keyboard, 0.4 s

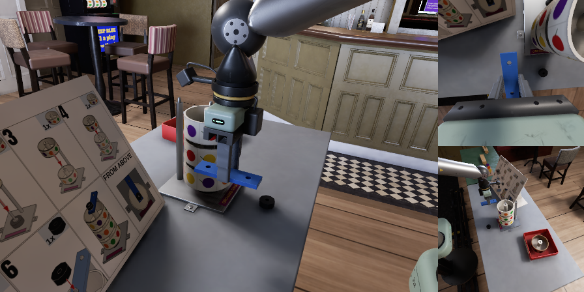R 30 263 441, 0 100 0, 41 0 91, 31. Camera 410, 2 45 89, 100 -5 0

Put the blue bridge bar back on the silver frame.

> a21 r73 w48 x31
